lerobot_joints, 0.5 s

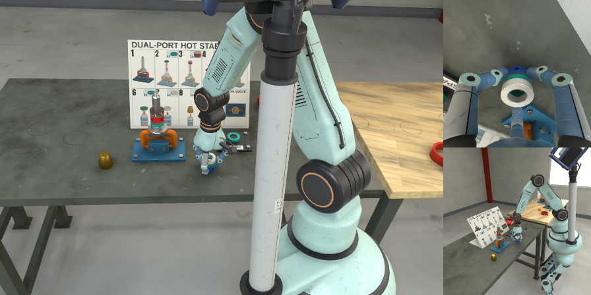R joints -13 24 125 -4 24 -61, 367 89 21, 0 0 -100, 21 98 0, 34, tips 0 -25 146, 22 13 146, -22 13 146. Torso joints 287. Base. Camera -403 528 849, 65 -40 -65, -49 -87 6
{"j1.pos": -13.0, "j2.pos": 24.3, "j3.pos": 125.3, "j4.pos": -4.1, "j5.pos": 23.5, "j6.pos": -61.3, "grip.pos": 24, "thumb_x.pos": 0.0, "thumb_y.pos": -24.9, "thumb_z.pos": 145.7, "index_x.pos": 21.8, "index_y.pos": 12.9, "index_z.pos": 145.8, "middle_x.pos": -21.7, "middle_y.pos": 12.7, "middle_z.pos": 145.6, "t1.pos": 287.2, "forward.pos": 0.0, "left.pos": 0.0, "turn_left.pos": 0.0}

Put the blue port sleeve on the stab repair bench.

{"j1.pos": -13.1, "j2.pos": 22.6, "j3.pos": 125.3, "j4.pos": -3.9, "j5.pos": 25.2, "j6.pos": -61.5, "grip.pos": 40, "thumb_x.pos": 0.0, "thumb_y.pos": -37.0, "thumb_z.pos": 145.9, "index_x.pos": 31.8, "index_y.pos": 19.1, "index_z.pos": 146.4, "middle_x.pos": -31.7, "middle_y.pos": 18.8, "middle_z.pos": 146.2, "t1.pos": 287.2, "forward.pos": 0.1, "left.pos": 0.0, "turn_left.pos": 0.0}
